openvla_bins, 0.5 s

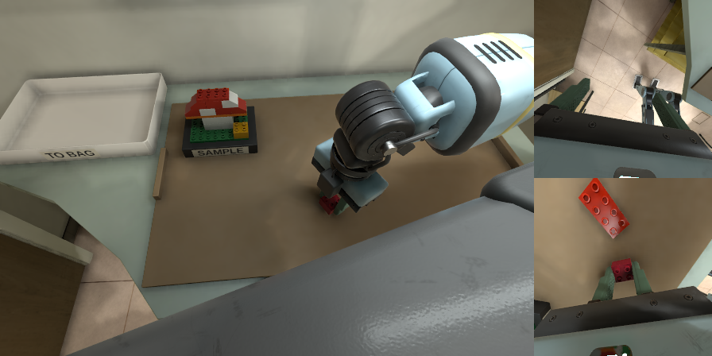R 124 42 476, 0 52 85, 54 72 -44, 30. L -421 172 268, 0 53 85, 94 -29 18, 110. Base. Head -20 58. Camera 455, 0 -53 -85

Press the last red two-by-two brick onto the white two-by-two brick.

157 75 105 128 127 127 1 128 128 128 128 128 128 255 128 128 128 128 128
